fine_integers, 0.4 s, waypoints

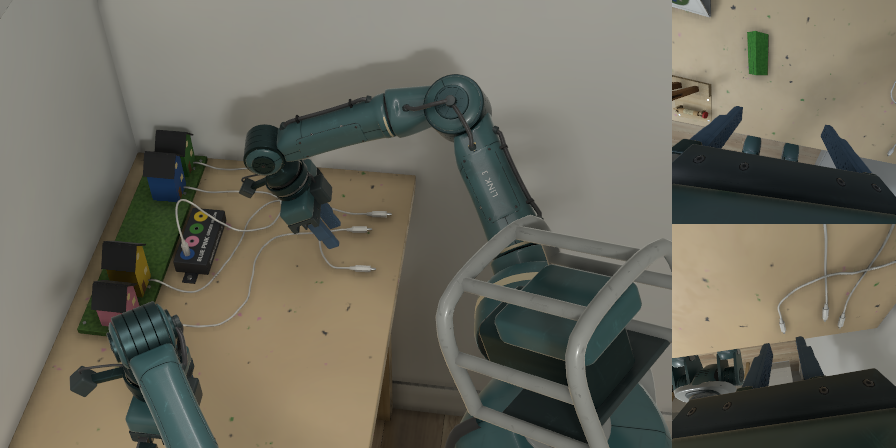R 387 -460 899, -43 -6 -90, 11 -99 2, 34. L 495 27 1041, 0 0 -100, 0 -100 0, 110. Base. Camera 132 637 2134, 15 -66 -73, -99 -16 -5
38661,-45950,89904,30172,1579,-6876,3357,49534,2650,104102,31412,6,7,11000,0,0,0

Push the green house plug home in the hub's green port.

34265,-46525,84608,28728,1887,-11280,3357,49537,2645,104095,31413,6,4,11000,-9,9,-1
